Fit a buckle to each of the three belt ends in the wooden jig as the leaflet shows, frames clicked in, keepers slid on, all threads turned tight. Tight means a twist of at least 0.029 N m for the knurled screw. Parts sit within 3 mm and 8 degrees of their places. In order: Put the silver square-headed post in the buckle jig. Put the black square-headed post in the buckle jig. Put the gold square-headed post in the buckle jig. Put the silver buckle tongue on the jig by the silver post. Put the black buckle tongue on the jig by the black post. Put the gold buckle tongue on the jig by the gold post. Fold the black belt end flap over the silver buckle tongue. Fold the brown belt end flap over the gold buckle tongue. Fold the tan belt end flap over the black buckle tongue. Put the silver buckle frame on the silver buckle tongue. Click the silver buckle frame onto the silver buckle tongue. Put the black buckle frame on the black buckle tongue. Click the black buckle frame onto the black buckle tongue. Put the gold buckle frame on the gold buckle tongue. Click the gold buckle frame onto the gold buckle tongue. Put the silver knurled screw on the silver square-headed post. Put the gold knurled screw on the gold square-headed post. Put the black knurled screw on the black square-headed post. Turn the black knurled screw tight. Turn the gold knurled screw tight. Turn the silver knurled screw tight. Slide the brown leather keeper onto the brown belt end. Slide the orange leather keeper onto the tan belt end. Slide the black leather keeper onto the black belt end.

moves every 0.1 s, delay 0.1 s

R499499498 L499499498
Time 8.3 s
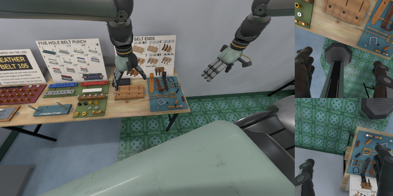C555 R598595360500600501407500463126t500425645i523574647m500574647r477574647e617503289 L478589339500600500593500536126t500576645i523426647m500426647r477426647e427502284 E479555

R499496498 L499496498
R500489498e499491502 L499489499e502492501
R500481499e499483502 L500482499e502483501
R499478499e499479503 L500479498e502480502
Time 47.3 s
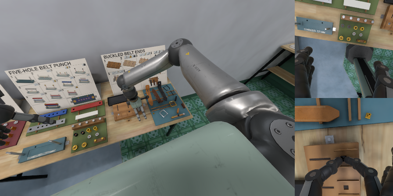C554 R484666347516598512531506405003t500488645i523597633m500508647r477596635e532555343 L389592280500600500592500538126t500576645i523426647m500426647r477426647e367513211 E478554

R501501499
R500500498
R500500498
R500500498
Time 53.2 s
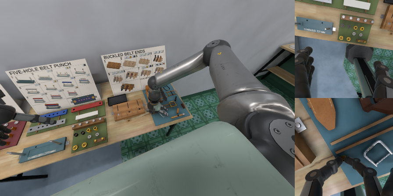C554 R512673339503600500600497495002t500488645i523602629m500508648r477602629e568556345 L389592280500600500592500538126t500576645i523426647m500426647r477426647e367513211 E478554

R500496499m500498498r500496503
R500491500i500497503r500496503
R498483500501502500500i500496503
R493477500501506500500
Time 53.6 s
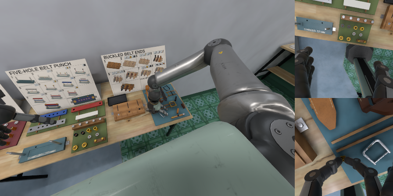C554 R511670339503600500600497495003t500488645i523600631m500508646r477598633e568555344 L389592280500600500592500538126t500576645i523426647m500426647r477426647e367513211 E478554

R479479500502516498500
R465486500504525497500
R458493500506530497500
R457497501506531498500
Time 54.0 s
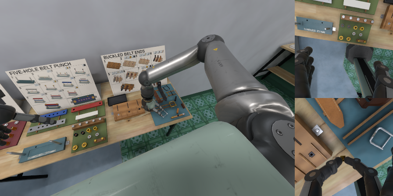C554 R500663340506600503594495467003t500488644i523597633m500508646r477598633e560552346 L389592280500600500592500538126t500576645i523426647m500426647r477426647e366513211 E478554

R457498501506532499500e450506498
R459499500507532499500e448506495
R459499500508531499500i500500501r500499501e446500491
R460500500508529500500e449501488
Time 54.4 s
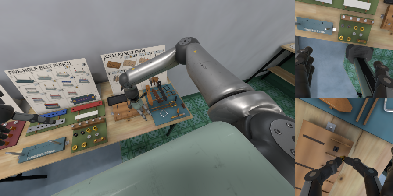C554 R482661340511599508568499427003t500488644i523597633m500508646r477598633e539553344 L389591280500600500592500538126t500576645i523426647m500426647r477426647e367513210 E478554

R464501501507526501500e456501487
R471503500506523501500i500500499e462499486
R479506501505517501500e469502488
R487508500503510501500e481509492
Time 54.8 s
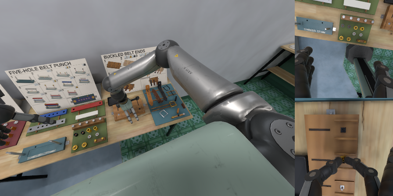C554 R467663341515598513537507407003t500488644i523597634m500508646r477597634e520554339 L389592280500600500592500538126t500576645i523426647m500426647r477426647e367513211 E478554

R495506500502505501500
hold
hold
hold
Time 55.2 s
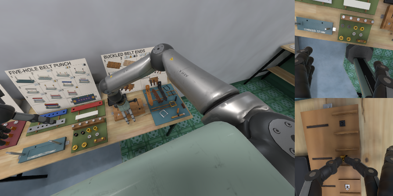C554 R464665341515598514530509405003t500488644i523594636m500508646r477597634e515556337 L389592280500600500592500538126t500576645i523426647m500426647r477426647e367513211 E478554

R501501498498500501500
R501503498497500502500
R501503498497500502500
R501502499
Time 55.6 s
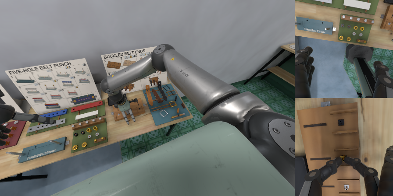C554 R465666341514598511530507405003t500488644i523594636m500508646r477597634e516557337 L389592280500600500592500538126t500576645i523426647m500426647r477426647e367513211 E478554

R501501499
hold
R501500498
R501500498
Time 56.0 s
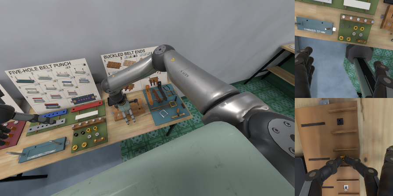C554 R464667340513599510530506405003t500488644i523594636m500508646r477597634e517557337 L389592280500600500592500538126t500576645i523426647m500426647r477426647e367513211 E478554

R500500498
hold
R501500499
hold
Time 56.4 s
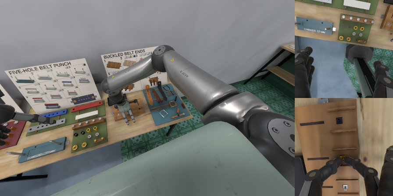C554 R464667340513599510530506405003t500488644i523594636m500508646r477597634e516558337 L389592280500600500592500538126t500576645i523426647m500426647r477426647e367513211 E478554

hold
Rt500501500i500504497m500499500
Ri500502499
Rt500499500i500500501m500501500
Ri500499501
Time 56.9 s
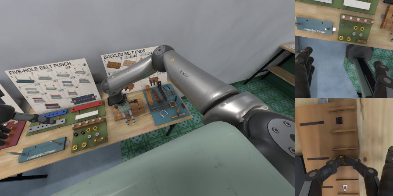C554 R464667340513599510530506405003t500487645i523595635m500508646r477597634e516558337 L389592280500600500592500538126t500576645i523426647m500426647r477426647e367513211 E478554

Rt500499500m500502500
Rt500499500m500502500
Rt500496500m500505501
Rm500506501
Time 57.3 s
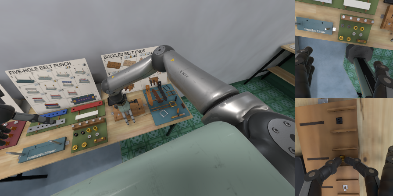C554 R464667340513599510530506405005t500486645i523594636m500509646r477597634e516558337 L389592280500600500592500538126t500576645i523426647m500426647r477426647e367513211 E478554

Rm500507501
Rt500499500
Rt500501500m500506501
hold
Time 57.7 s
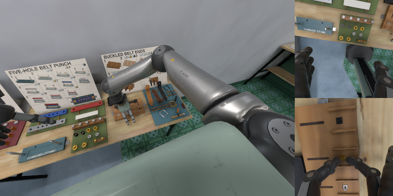C554 R464667340513599510530506405012t500483645i523594636m500513646r477597634e516558337 L389592280500600500592500538126t500576645i523426647m500426647r477426647e367513211 E478554

hold
R501495499
R501491499
R501492500t500499500i500503498m500501500r500502499
Ri500505496m500499500r500504497
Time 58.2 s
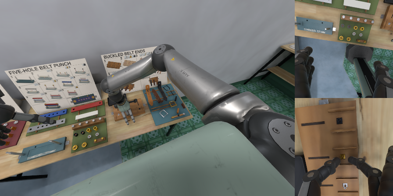C554 R464665340513599510530506405015t500484645i523594636m500517647r477597634e517557337 L389592280500600500592500538126t500576645i523426647m500426647r477426647e367513211 E478554

R502499499i500505495r500504497
Rr500503497
Rt500499500i500504497
Rt500491503m500508502
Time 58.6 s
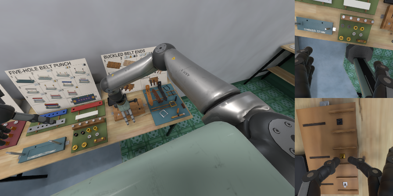C554 R464665340513599510530506405015t500483645i523596635m500516647r477600631e517556338 L389592280500600500592500538126t500576645i523426647m500426647r477426647e367513211 E478554

Rt500473506i500505495m500527505r500504496
Rt500456504m500546503r500503498
Rt500450498i500504496m500550498
Rt500461495i500504496m500536495r500503497
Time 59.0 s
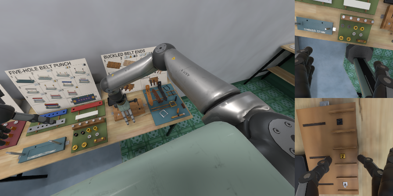C554 R464665340513599510530506405073t500456651i523598633m500547652r477600631e517556338 L389592280500600500592500538126t500576645i523426647m500426647r477426647e367513211 E478554

Ri500507494
Rt500488496
Rt500494498i500504496
R501498500t500499499m500499500
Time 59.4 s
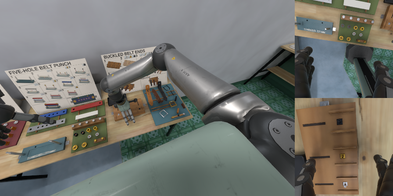C554 R464665340513599510530506405126t500426646i523602629m500573647r477603629e517556338 L389592280500600500592500538126t500576645i523426647m500426647r477426647e367513211 E478554

R501493500500501500500t500504499m500495499
R503487501t500508500m500492500e499487501
R510485503501504501500t500510499m500490499e506480503
R518485507501507502500t500510500m500490500e517483507
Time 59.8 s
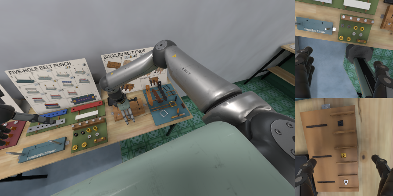C554 R465661340513599510529506404119t500431645i523602629m500567647r477603629e517553338 L389592280500600500592500538126t500576645i523426647m500426647r477426647e367513211 E478554

R525489511500510503500t500509500m500489500e527492510
R529493513500512504500t500507500m500489500e533496511
R530497513500512504500t500506500m500489500e534497510
R529498512500512503500t500506500m500489500e532500508
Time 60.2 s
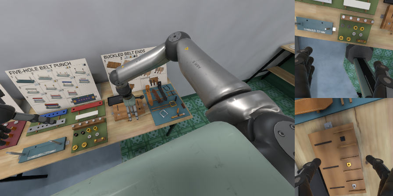C554 R475658345510599509513508401096t500441646i523602629m500554647r477603629e528548342 L389592280500600500592500538126t500576645i523426647m500426647r477426647e367513211 E478554

R529499512500513503500t500507499m500489496e534500507
R529499512499513503500t500508499m500489492
R530499513499513503500t500508500m500489488
R530500513500512503500t500508498m500490487e537508503
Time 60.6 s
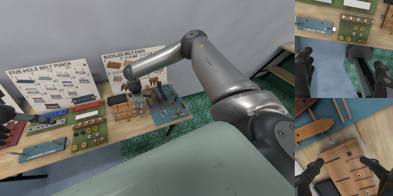C554 R487657351507600507493507400074t500448645i523602629m500540642r477603629e543548345 L389592280500600500592500538126t500576645i523426647m500426647r477426647e367513211 E478554

R530500513500512503500t500509496m500490491e536508501
R529499513499512503500t500509492m500490495e532503499
R529499512499513503500t500509490m500490499e533502498
R529499513499513503500t500510487m500490499e532501497
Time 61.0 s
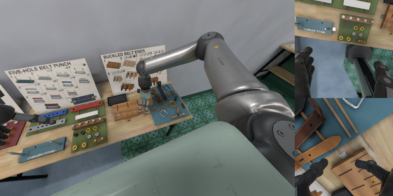C554 R499657357503600505475506403052t500458640i523602629m500528631r477603629e559550345 L389592280500600500592500538126t500576645i523426647m500426647r477426647e367513210 E478554

R530500513499513503500t500510490m500489500e529502495
R530500513499513503500t500509494m500495500e529502494
R529500512499512503500t500507498m500495500e528501494
R529499513499512502500t500506500m500497500
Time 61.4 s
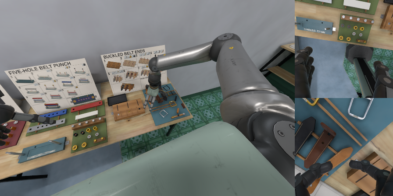C554 R512657363500600503456503410030t500470628i523602629m500518631r477603629e573550344 L389591280500600500592500538126t500576645i523426647m500426647r477426647e367513210 E478554

R529499513499513502500t500506501m500497500
R529501512499513503500t500508501
R528498513499512503500t500506500
R529499513498512502500t500505500
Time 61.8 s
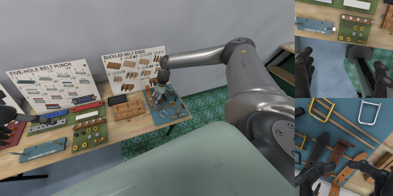C554 R524659369496600502440499420020t500477630i523602629m500515631r477603629e584552340 L389593280500600500592500538126t500576645i523426647m500426647r477426647e366514211 E478554

R529499513498513502500t500505499
R529499512498513502500t500505500
R528499512499512502500t500500499i500500501m500498499r500499501
R528499512498513502500t500500499i500498502r500497503
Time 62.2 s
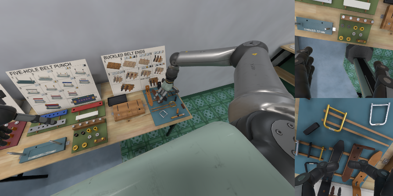C554 R536659375493600500426495433015t500482629i523602629m500515631r477603629e593553336 L389593280500600500592500538126t500576645i523426647m500426647r477426647e366514211 E478554

R529499513498513502500t500502500i500501500m500500499r500500501
R529500513498512502500t500501500i500499501m500499500r500499501
R528501512498512502500i500498502
R529501512498513502500t500501500i500501500m500501501r500501499
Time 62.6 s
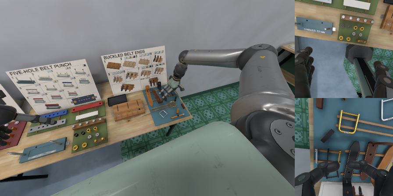C554 R549659381490599498415490449013t500482629i523602630m500513630r477601631e599554333 L389593280500600500592500538126t500576645i523426647m500426647r477426647e366514211 E478554

R527503512498512502500r500503497
R526506511497511502500e500502501
R521510509498509501500t500501500
R516513508499508501500
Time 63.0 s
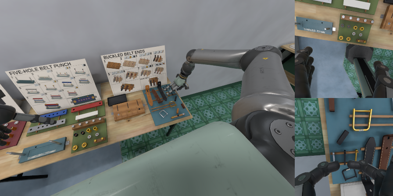C554 R560660386486599496407486465013t500483629i523602630m500514631r477600631e602554331 L389592280500600500592500538126t500576645i523426647m500426647r477426647e366513211 E478554

R510515504
R504516501500502500500
R501513499
R500510499
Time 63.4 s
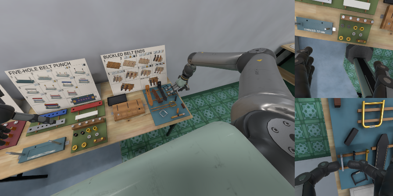C554 R564667388485599496406485471013t500484629i523602630m500514631r477600631e600557331 L389591280500600500592500538126t500576645i523426647m500426647r477426647e366513210 E478554

R500505499
R500501499
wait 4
R499499498
hold
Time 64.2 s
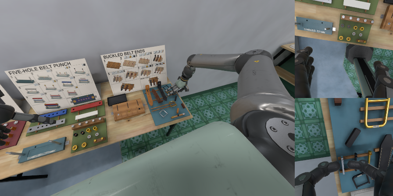C554 R564669388485599496406485471013t500484629i523602630m500514631r477600631e600559332 L389592280500600500592500538126t500576645i523426647m500426647r477426647e366513211 E478554

hold
hold
R500504500
R500510501499499500500
R501512500
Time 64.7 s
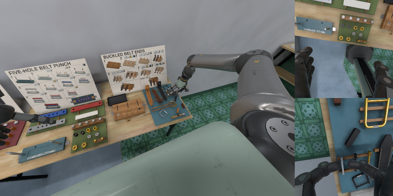C554 R563670388485599496406485471013t500484629i523602630m500514631r477600631e599559332 L389592280500600500592500538126t500576645i523426647m500426647r477426647e366513211 E478554

R501509500
R500505498
hold
hold
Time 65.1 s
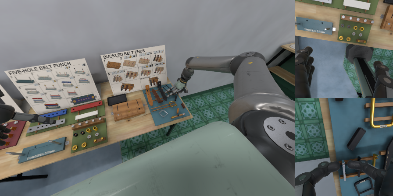C554 R564674388486599495406485470013t500484629i523602630m500514631r477600631e597562333 L389592280500600500592500538126t500576645i523426647m500426647r477426647e366513210 E478554

hold
Rt500502500m500498500r500502498
Rt500505500m500495500
hold
Rt500505500m500495500
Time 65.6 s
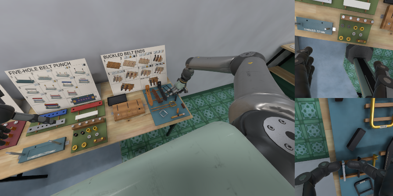C554 R564674388486599495406485470010t500485629i523602630m500513631r477600632e597562333 L389592280500600500592500538126t500576645i523426647m500426647r477426647e366513210 E478554

Rt500504500m500495500
Rt500504500m500495500
Rt500499499m500499499
Rt500501498i500499500m500496497r500502498
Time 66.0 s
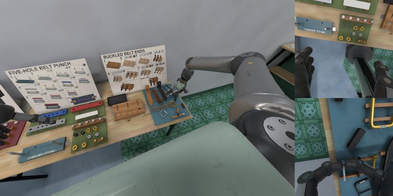C554 R564674388485599495406485470001t500490629i523602630m500508632r477600632e597562333 L389592280500600500592500538126t500576645i523426647m500426647r477426647e366513211 E478554

Rt500503497i500497503m500493495r500499501
Rt500504497i500494505m500492495r500496504
R500498499i500493505r500494505
R500495499t500505498i500493505r500493505
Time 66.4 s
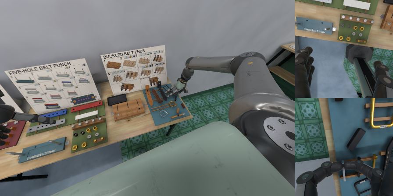C554 R564674388486599495406485470000t500489628i523597634m500506630r477597634e597562333 L389592280500600500592500538126t500576645i523426647m500426647r477426647e366513210 E478554

R499491499i500493505r500493505
R494484497i500493504
R485480493t500504498i500493504m500494497r500495503
R471483489t500502499i500495503m500497499
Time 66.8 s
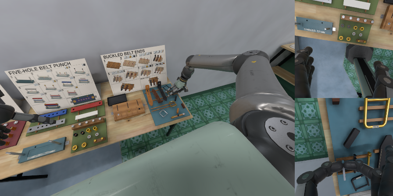C554 R562669387485599495406485470000t500490629i523588640m500506630r477589640e598560333 L389592280500600500592500538126t500576645i523426647m500426647r477426647e366513210 E478554

R458490484i500496502r500499500e491496505
R451496482i500499501e485499509
R451498481i500500499r500500499e482501511
R451499481499500501500i500502499r500499500e479502512
